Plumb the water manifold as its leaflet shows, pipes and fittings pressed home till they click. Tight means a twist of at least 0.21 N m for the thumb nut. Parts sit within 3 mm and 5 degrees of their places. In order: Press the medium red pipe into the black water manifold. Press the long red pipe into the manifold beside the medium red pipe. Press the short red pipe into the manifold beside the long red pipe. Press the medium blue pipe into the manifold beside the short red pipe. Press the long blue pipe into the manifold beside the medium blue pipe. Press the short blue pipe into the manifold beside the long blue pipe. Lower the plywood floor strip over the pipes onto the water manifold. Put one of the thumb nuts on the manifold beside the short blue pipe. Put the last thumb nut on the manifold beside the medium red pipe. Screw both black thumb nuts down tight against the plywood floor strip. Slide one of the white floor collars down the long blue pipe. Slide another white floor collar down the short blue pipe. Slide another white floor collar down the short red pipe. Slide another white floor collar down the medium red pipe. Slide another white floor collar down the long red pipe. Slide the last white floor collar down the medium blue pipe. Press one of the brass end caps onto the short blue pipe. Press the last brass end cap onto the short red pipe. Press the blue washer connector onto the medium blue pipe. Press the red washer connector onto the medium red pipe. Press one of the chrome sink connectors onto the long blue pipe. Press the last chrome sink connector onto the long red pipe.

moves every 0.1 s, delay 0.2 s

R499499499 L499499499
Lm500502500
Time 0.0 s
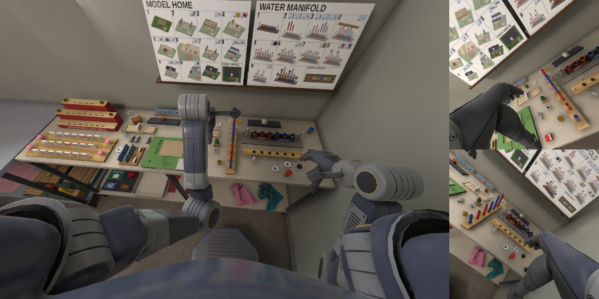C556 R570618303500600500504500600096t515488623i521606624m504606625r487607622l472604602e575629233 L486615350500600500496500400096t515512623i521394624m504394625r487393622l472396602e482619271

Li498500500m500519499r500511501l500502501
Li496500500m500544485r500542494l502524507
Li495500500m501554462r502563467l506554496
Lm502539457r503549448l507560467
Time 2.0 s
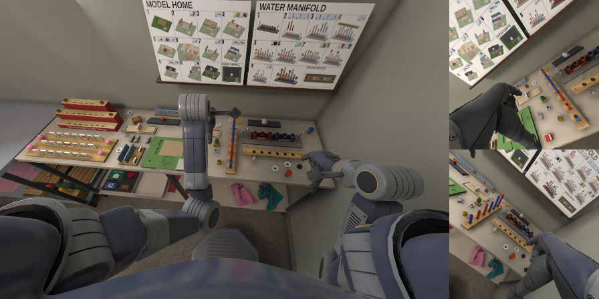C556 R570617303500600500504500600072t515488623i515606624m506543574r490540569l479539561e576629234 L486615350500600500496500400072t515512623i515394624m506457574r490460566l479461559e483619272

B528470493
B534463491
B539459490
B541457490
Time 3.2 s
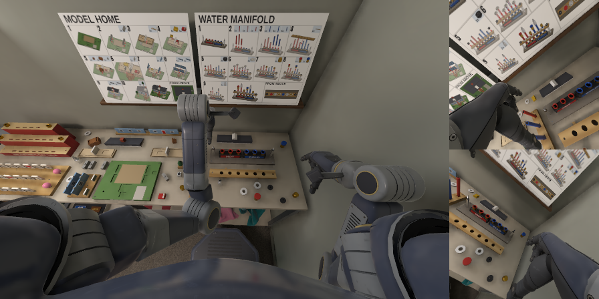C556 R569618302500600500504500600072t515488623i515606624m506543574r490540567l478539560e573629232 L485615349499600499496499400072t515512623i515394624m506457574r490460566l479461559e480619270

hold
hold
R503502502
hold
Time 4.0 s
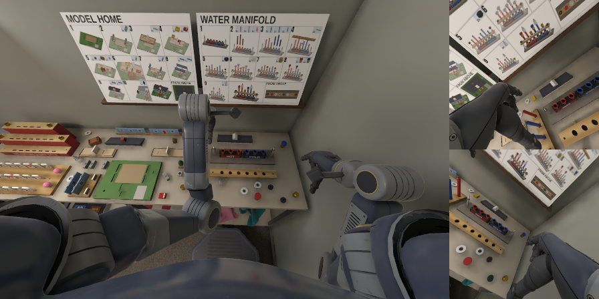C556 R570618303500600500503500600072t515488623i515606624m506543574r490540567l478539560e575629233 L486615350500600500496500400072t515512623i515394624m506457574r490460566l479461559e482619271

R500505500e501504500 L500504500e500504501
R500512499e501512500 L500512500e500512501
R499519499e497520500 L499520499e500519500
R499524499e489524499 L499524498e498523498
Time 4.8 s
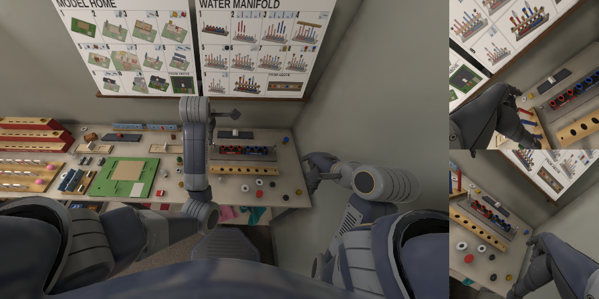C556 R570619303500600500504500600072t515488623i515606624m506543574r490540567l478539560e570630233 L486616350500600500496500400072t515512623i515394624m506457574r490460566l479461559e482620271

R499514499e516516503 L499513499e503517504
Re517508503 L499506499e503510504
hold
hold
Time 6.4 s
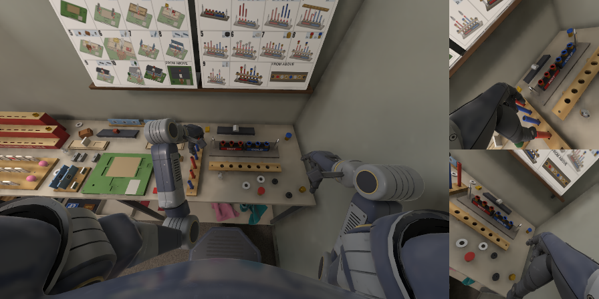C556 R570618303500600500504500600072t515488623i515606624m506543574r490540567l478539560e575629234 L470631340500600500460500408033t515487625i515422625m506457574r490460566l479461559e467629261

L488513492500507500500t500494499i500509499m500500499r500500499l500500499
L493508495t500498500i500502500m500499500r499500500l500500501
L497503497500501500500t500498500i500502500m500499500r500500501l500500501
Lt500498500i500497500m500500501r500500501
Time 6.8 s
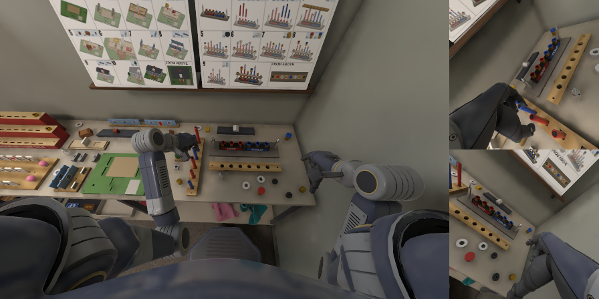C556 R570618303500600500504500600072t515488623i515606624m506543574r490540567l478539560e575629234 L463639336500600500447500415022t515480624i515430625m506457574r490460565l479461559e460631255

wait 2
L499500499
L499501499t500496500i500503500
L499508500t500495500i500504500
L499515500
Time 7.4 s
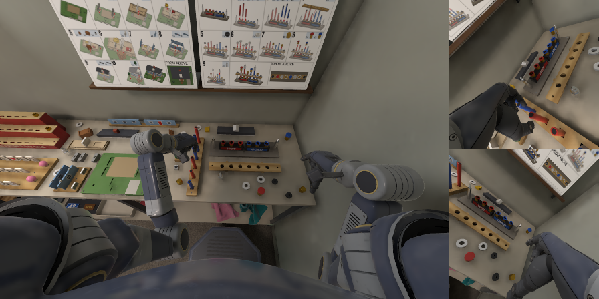C556 R570618303500600500504500600072t515488623i515606624m506543574r490540567l478539560e575629234 L463639336500600500447500415020t515478624i516428625m506457575r490460566l479461560e459632254

L499517499t499496500i499504500
L500515499t499496500i499504500
L500510498t500496500i500504500
L500504499t500496500i500505500
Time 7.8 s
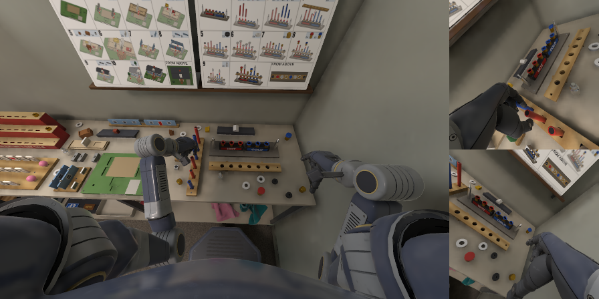C556 R570618303500600500504500600072t515488623i515606624m506543574r490540567l478539560e575629234 L463646336500600500447500415012t515472624i515433625m506457575r490460566l479461560e456632250

Lt500496500i500505500
L500500499t500496500i500505500
Lt500496500i501505500
Lt500499500i500501500
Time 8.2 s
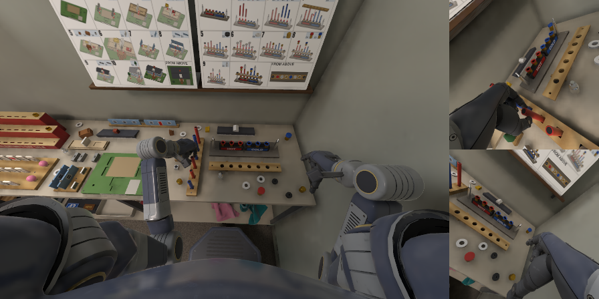C556 R570618303500600500504500600072t515488623i515606624m506543574r490540567l478539560e575629234 L463647336500600500447500415005t515467624i515438626m506457575r490460566l479461560e455632249

Lt500493498i501507498m500500498r500500498l500500499
Lt501487495i502513495m500500497r500500497l500500497
Lt502483494i503516494m500500497r500500497l501500497
Lm500500497r500500497
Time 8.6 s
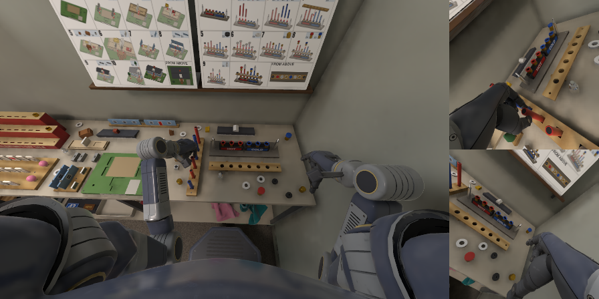C556 R570618303500600500504500600072t515488623i515606624m506543574r490540567l478539560e575629234 L463647336500600500447500415003t515466624i516440625m506456573r490460565l479461559e455633249

Lt502483494i503516494m500500497r500500497l501499498
L499499498m500500497r500500497l500500498
Lm500500497r500500497l500500498
Lm500500497r500500497l500500498
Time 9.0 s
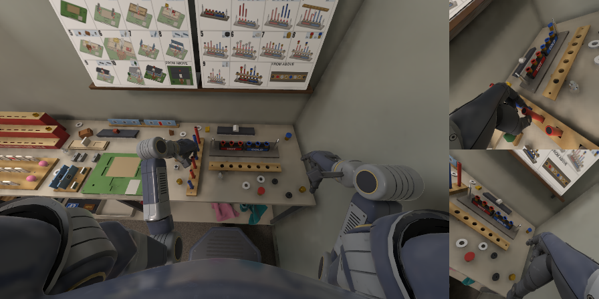C556 R570618303500600500504500600072t515488623i515606624m506543574r490540567l478539560e575629234 L463647336500600500447500415002t515465624i517440625m506456569r490460561l479460556e455633249

hold
Lm500500497r500499498l500499498
L500493499
L500483499
L502475501m500499498r500499499l500499498
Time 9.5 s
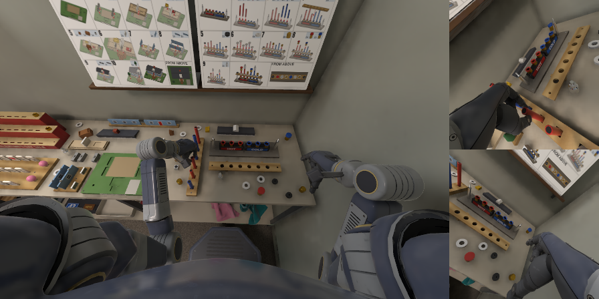C556 R570618303500600500504500600072t515488623i515606624m506543574r490540567l478539560e575629234 L463647336500600500447500415002t515465624i517440625m506456565r490460558l479460553e455632249

L506471505e522493527
L514471513
L526475523r499499499
L534479530
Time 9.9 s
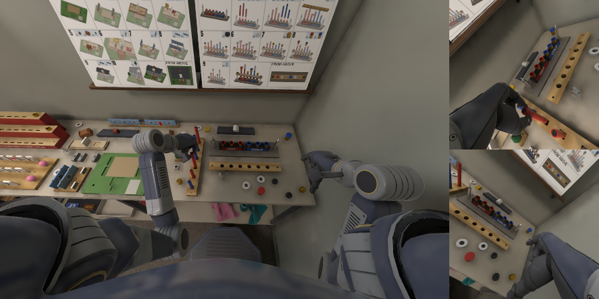C556 R570618303500600500504500600072t515488623i515606624m506543574r490540567l478539560e575629234 L465636338500600500447500415002t515465624i517440625m507455563r490459557l478458551e464630260

L537482533
L537486534
L537490534
L536495532t503484495r500499500
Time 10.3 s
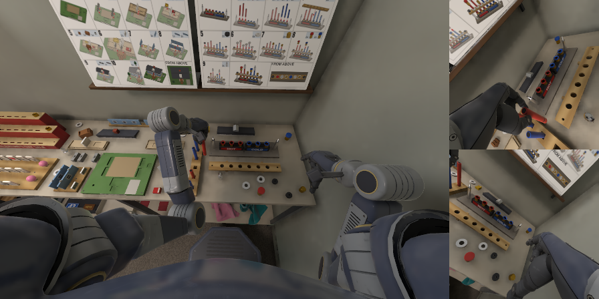C556 R570618303500600500504500600072t515488623i515606624m506543574r490540567l478539560e575629234 L480627352500600499447500415002t515465624i517440625m507455563r490458556l478458551e474622274

L533501529
L525506521
L512509510
L503508502
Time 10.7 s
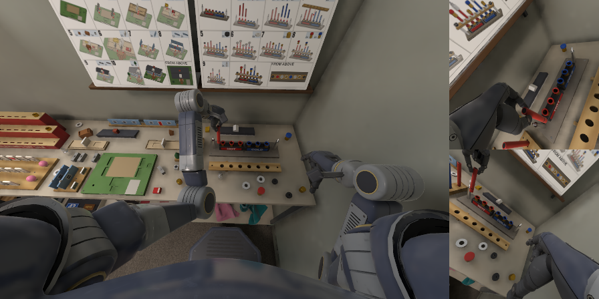C556 R570618303500600500504500600072t515488623i515606624m506543574r490540567l478539560e575629233 L495626365500600499447499415002t516465624i517440625m507455563r490457556l478458551e480615281

hold
hold
hold
L498500499502500499500
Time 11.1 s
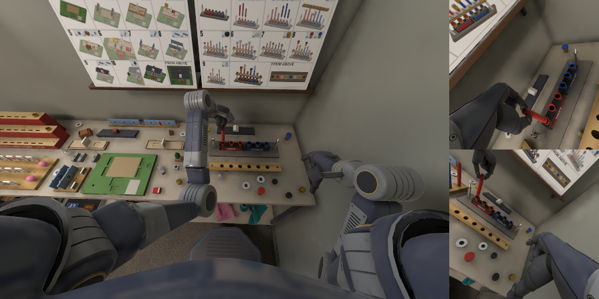C556 R570618303500600500504500600072t515488623i515606624m506543574r490540567l478539560e575629234 L497629367500600500447500415002t516465624i517440625m507455563r490457556l478458551e480616281

L497501499503500499500
L497503499502500499500
L498505499
L499507499e502501497
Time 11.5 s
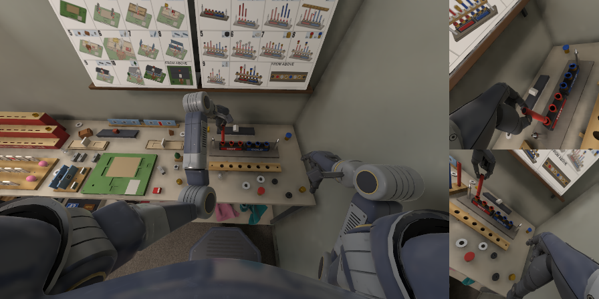C556 R570618303500600500504500600072t515488623i515606624m506543574r490540567l478539560e575629233 L497629367501600502447503415002t516465624i517440625m507455563r490457556l478458551e479617279

L499508499
L499508499
L499506499
L499503499
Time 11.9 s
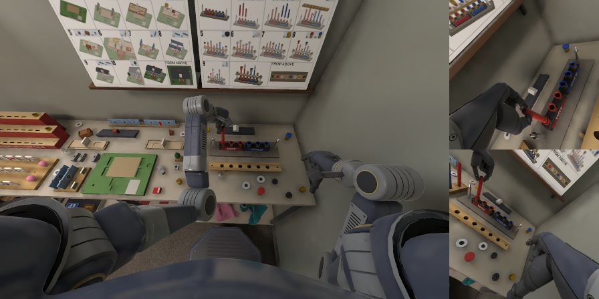C556 R570618303500600500504500600072t515488623i515606624m506543574r490540567l478539560e575629234 L497633367501600503447503415002t516465624i517440625m507455563r490457556l478458551e479618277

L499501499
hold
hold
L499504499t503480493i502520492
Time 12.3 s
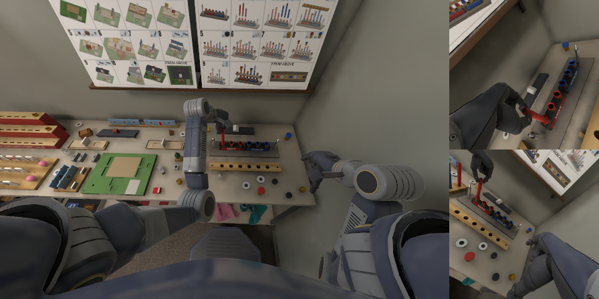C556 R570618303500600500504500600072t515488623i515606624m506543574r490540567l478539560e575629234 L497634367501600503447503415002t516465624i517440625m507455563r490457556l478458551e478618277

L499508499t504471487i504528486l500500501
L499510499t504470486i506529486
L499509499t503470486i506530485
L499510498l501500500
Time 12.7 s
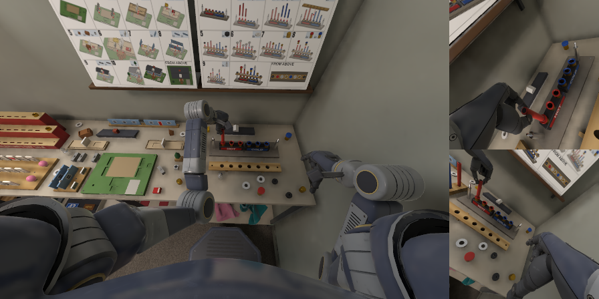C556 R570618303500600500504500600072t515488623i515606624m506543574r490540567l478539560e575629234 L497637368502600503447503415001t517464624i516441625m507455563r490457556l478458551e478619276

L499512498
L499513499
L499511499
L499506499
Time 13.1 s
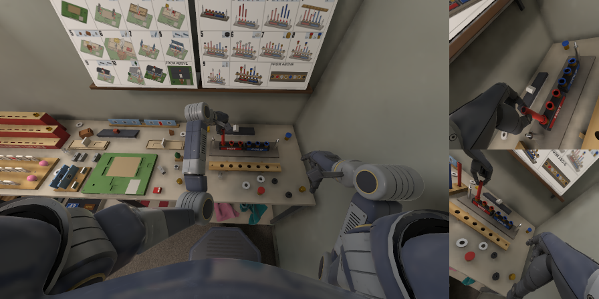C556 R570618304500600500504500600072t515488623i515606624m506543574r490540567l478539560e575629235 L497638369502600504447505415001t517464624i516441625m507455563r490457556l478458551e477620277

L499501499
L499498499
L499496499
hold
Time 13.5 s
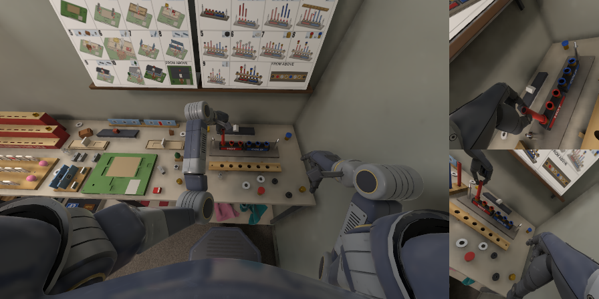C556 R570618303500600500504500600072t515488623i515606624m506543574r490540567l478539560e576629234 L497637368502600503447503415001t517464624i516441625m507455563r490457556l478458551e477619276

L499496499t502470486
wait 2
L499499499t501484494i503516494
L499500499t500499500i500500501
L499501499t500501500i500499500
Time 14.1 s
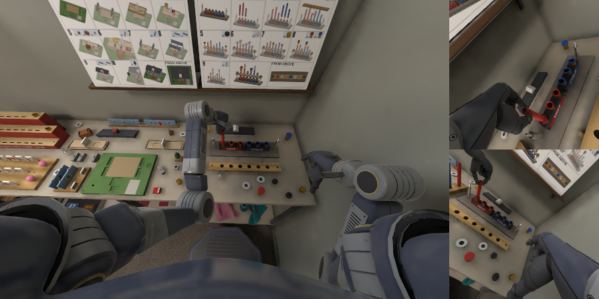C556 R570617303500600500504500600072t515488623i515606624m506543574r490540567l478539560e575629233 L497637367501600502447503415001t517465624i516441625m507455563r490457556l478458551e477619276

Lt500502500i499498500
L499501499t500503499i500497499
Lt499505500i499495500m500500502r500501502l500501501
Li500497500m500503504r500502504l500501503
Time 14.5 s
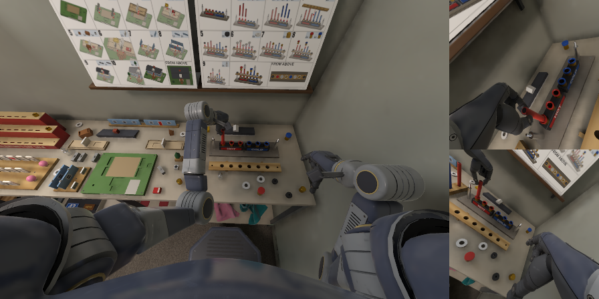C556 R570618303500600500504500600072t515488623i515606624m506543574r490540567l478539560e575629234 L497637368502600503447503415006t517467624i515438626m507455563r490457556l478458551e477619276

L499498499t498505500i499496500m500500505r500501503l500501503
L499490498t499508500i500493500m500500504r500501506l501502506
L498481499t499506500m500500502r500501505l501501504
L495479500m500499504r500501505l501501504
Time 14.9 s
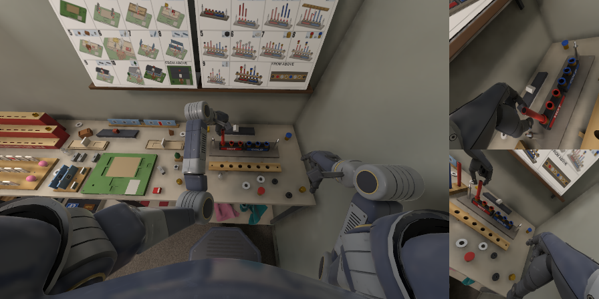C556 R570618303500600500504500600072t515488623i515606624m506543574r490540567l478539560e575629234 L497637367501600502447503415013t516473624i515433625m507456567r490459560l478460554e478619277

L489481502m500500506r500500502l500500502
L475488505r500500501
L461496508499500501500m500500502e493494514
L454503509e490495515
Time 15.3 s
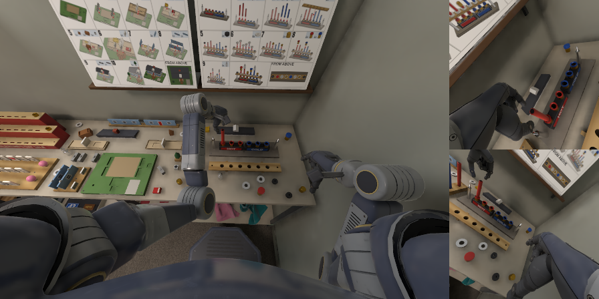C556 R570618303500600500504500600072t515488623i515606624m506543574r490540567l478539560e575629234 L493628368501600503447503415021t515478624i515428626m507456573r490460566l479461559e477616281

L453505509499500500500e487496515
L457506508499500500500
L464507507499500501500
L476506504
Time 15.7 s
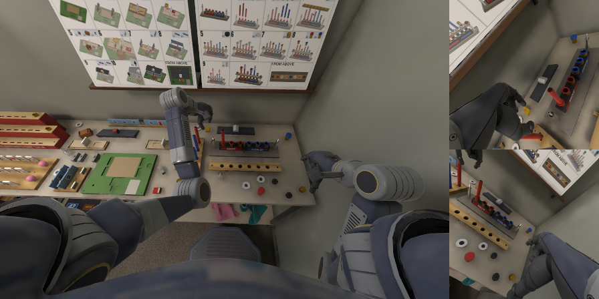C556 R570618303500600500504500600072t515488623i515606624m506543574r490540567l478539560e575629233 L473630373501600501447501415021t515478624i515427626m507456574r490460566l478461559e472615287

L487503502
L494501500
L498500499500500500500
hold
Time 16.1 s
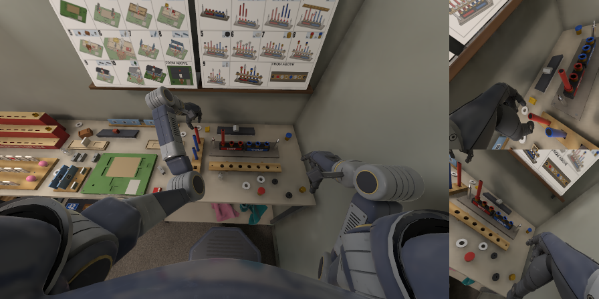C556 R570618303500600500504500600072t515488623i515606624m506543574r490540567l478539560e575629233 L464632375500600500447500415021t515478624i515427626m507456574r490460566l478461559e470614289

hold
L500507499t500496500i500505500
L500515499
L500517499t500496500i500505500
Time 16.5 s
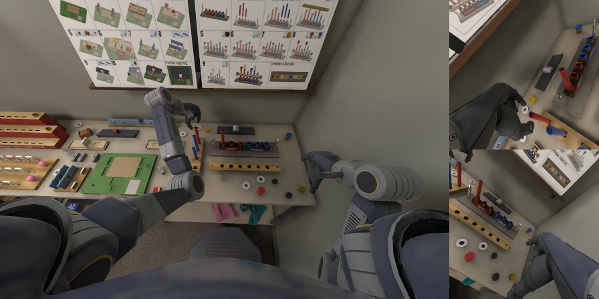C556 R570618303500600500504500600072t515488623i515606624m506543574r490540567l478539560e575629233 L464633375500600500447500415020t515477624i515429626m507456574r490460566l478461559e469615289

L500515499t500496500i500506500
L500510499
L499505499t499496500i500506500
Lt499496500i500506500
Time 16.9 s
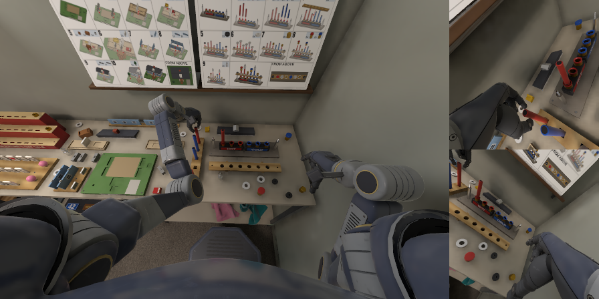C556 R570618303500600500504500600072t515488623i515606624m506543574r490540567l478539560e575629233 L464640375500600500447500415011t516472624i515436626m507456574r490460566l478461559e469617287

Li501506500
Lt500496500i501506500
L500499499t501497499i501504498
Lt501490497i501510496m500500498r500500498l500500498
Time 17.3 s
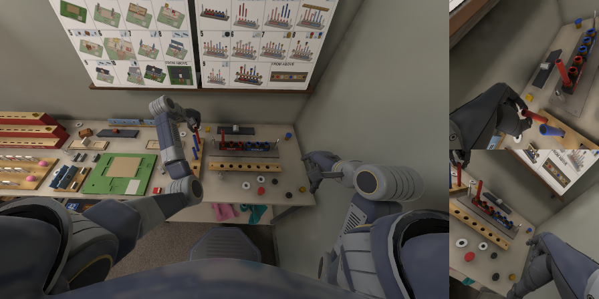C556 R570618303500600500504500600072t515488623i515606624m506543574r490540567l478539560e575629233 L464641375500600500447500415006t515469625i516441626m507456574r490460566l478461559e468617286

Lt502484495i503515494m500500497r500500497l501500497
L499498499t502483495i503516494m500500497r500500497
L499489499i503517494m500500497r500500497l501499497
L500478498m500500497r500500497
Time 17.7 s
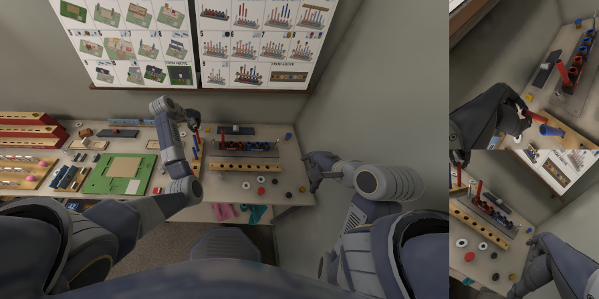C556 R570618303500600500504500600072t515488623i515606624m506543574r490540567l478539560e575629233 L464640375500600500447500415004t515468624i517443625m507456571r490460563l479461557e468617286

L503472495m500500497r500500497l500499498
L508470490m500500497r500499497l500500498e509493505
L518473480
L528478471t502483494m500500497r500499498l500499498
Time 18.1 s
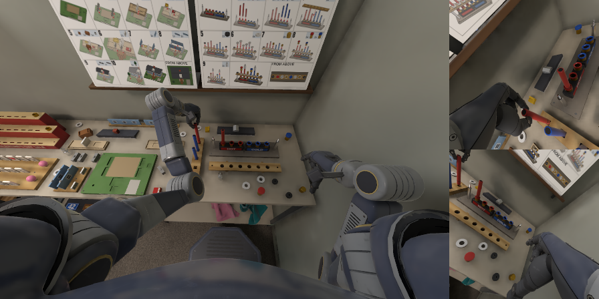C556 R570618303500600500504500600072t515488623i515606624m506543574r490540567l478539560e575629233 L466629373500600500447500415004t515468624i518443626m507456567r490460559l479460554e471614289

L536482468
L540485470t503483494m500500497r500499498
L543488476
L546491484
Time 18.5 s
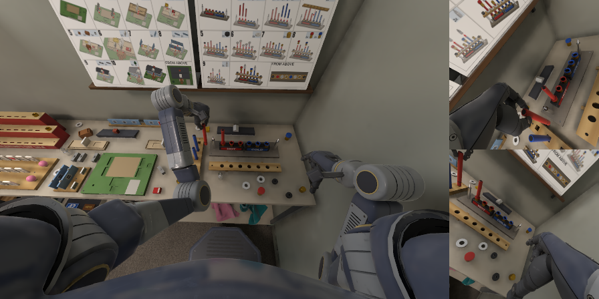C556 R570618303500600500504500600072t515488623i515606624m506543574r490540567l478539560e575629234 L481621360500600501447500415003t515468624i518443626m507456564r490459557l478459552e476617281

L547494497t503484495m500499499r499499499l500499499e518493495
L545497511
L536502522
L524506526
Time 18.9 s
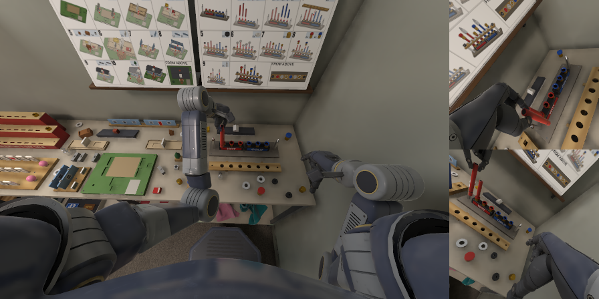C556 R570618303500600500504500600072t515488623i515606624m506543574r490540567l478539560e575629234 L502618359500600500447500415004t515468624i518443626m507455562r490457556l478458551e483615279

L511508519
L502507508
L499504502
Lt504484495
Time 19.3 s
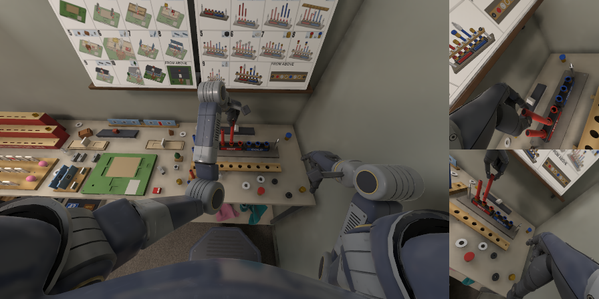C556 R570618303500600500504500600072t515488623i515606624m506543574r490540567l478539560e575629233 L509621367500600499447499415004t515468624i518443626m507455562r490457556l478458551e485611282

hold
hold
L498500499502500499500
L497501499503500498500
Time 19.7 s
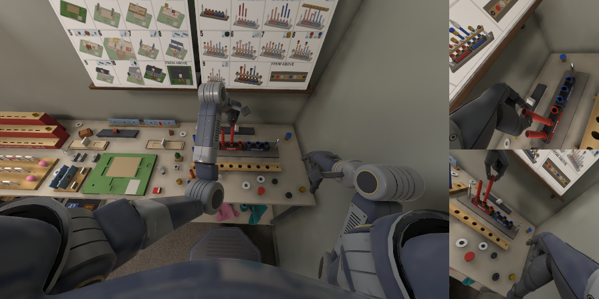C556 R570618303500600500504500600072t515488623i515606624m506543574r490540567l478539560e575629234 L509622367500600500447500415004t516468624i518443626m507455562r490457556l478458551e485611282

L498502499
L499505499501500499500
L499507499
L499508499
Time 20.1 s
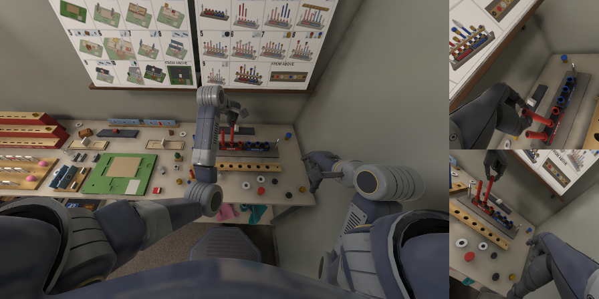C556 R570618303500600500504500600072t515488623i515606624m506543574r490540567l478539560e575629234 L509623367502600503447503415004t516468624i518443626m507455562r490457556l478458551e484613280

L499508499
L499507499
L499504499
hold
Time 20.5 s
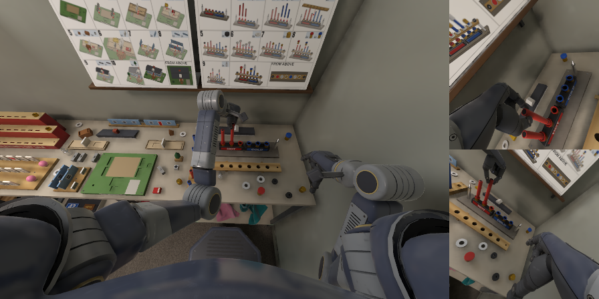C556 R570618303500600500504500600072t515488623i515606624m506543574r490540567l478539560e575629234 L509627367502600503447504415004t516468624i518443626m507455562r490457556l478458551e483615279

hold
hold
L499503499t504475490i503524488m500500501
L499508499t505470487i504529484
L499510498t505468486i505531484
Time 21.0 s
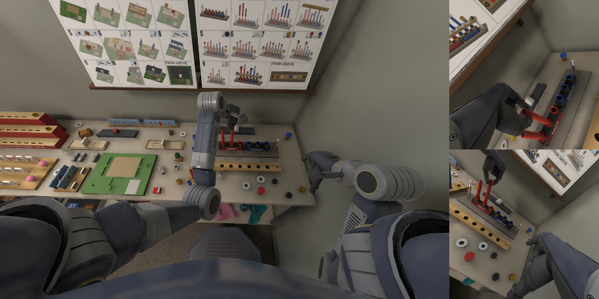C556 R570618303500600500504500600072t515488623i515606624m506543574r490540567l478539560e575629234 L509628367502600503447504415004t516468624i517443626m507455562r490457556l478458551e482615279

L499509498
L498509499
L498512499
L498513499
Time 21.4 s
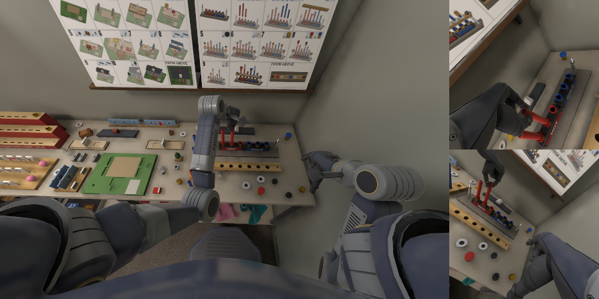C556 R570618303500600500504500600072t515488623i515606624m506543574r490540567l478539560e575629234 L509630368503600504447505415003t517467624i516443626m507455563r490457556l478458551e482616278

L499511499
L499506499t502470487
L499500499
L499497499
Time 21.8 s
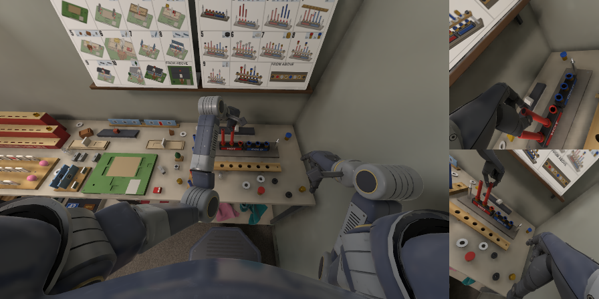C556 R570618304500600500504500600072t515488623i515606624m506543574r490540567l478539560e575629234 L509630368503600504447505415003t517467624i516443626m507455563r490457556l478458551e482616279

L498496499
L498496498
L499496498t502472488i506529485m500500499r500499500
Lt503469486i507531483
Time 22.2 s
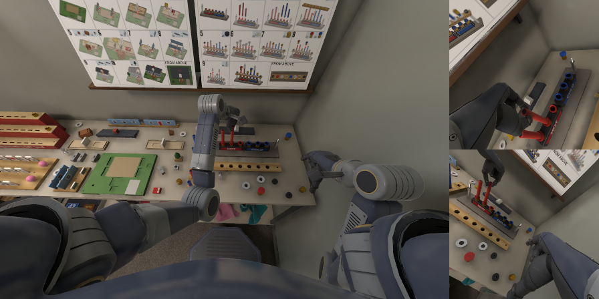C556 R570618303500600500504500600072t515488623i515606624m506543574r490540567l478539560e575629233 L509630367502600503447503415003t517467624i516443626m507455563r490457556l478458551e482616278

hold
Lt502476491i505525489
L499498499t500492498i501509497
L499500499t500501500i500499500
L499501499t500502500i500498500
Lt500503500i500497500
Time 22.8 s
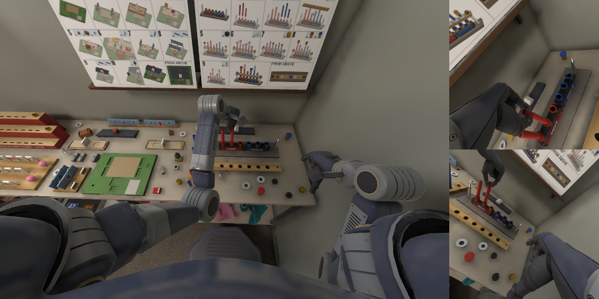C556 R570618303500600500504500600072t515488623i515606624m506543574r490540567l478539560e575629233 L509630367502600503447504415005t516469624i516442626m507455562r490457556l478458551e481616278

Lt500503500i499496500
Lt499504500i499493500m500502504r500502503l501502503
Lt499502500i499495499m500501507r500501503l500501503
Lt499500500m500501505r500502506l501502505
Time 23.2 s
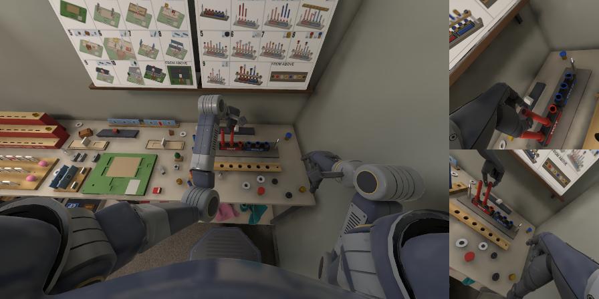C556 R570618303500600500504500600072t515488623i515606624m506543574r490540567l478539560e575629234 L509630367502600503447504415011t516472624i515436626m507456563r490457557l478459552e481616278

L499494498t499505500i500494500m499500507r500501504l500501503
L499483498i500494500r500500502e507493504
L498477495t500505500m500500504r500500502l500500502
L495478487m500500502
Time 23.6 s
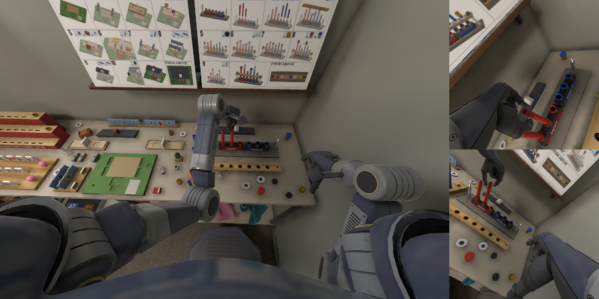C556 R570618303500600500504500600072t515488623i515606624m506543574r490540567l478539560e575629234 L509627367502600503447504415018t515476624i515430625m506457572r490459562l478460556e483615279

L489482475r500500502
L482488462r500500502l501500502
L475495455499500501500
L471503455
